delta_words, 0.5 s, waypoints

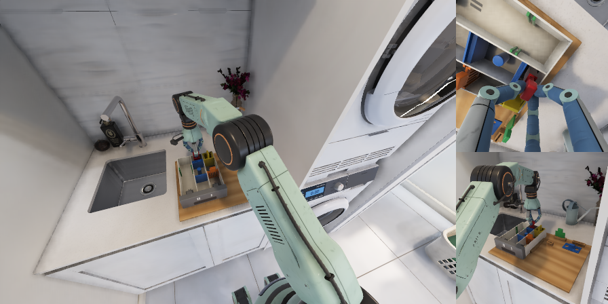R -159 509 538, 1 100 -1, -32 2 95, 10, tips 0 -19 147, 6 7 143, -8 7 143. Base. Head -18 43. Camera 609, 0 69 73, 100 0 0

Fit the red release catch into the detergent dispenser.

R down 12 close 10t500527484i499481494m503483493 E500500
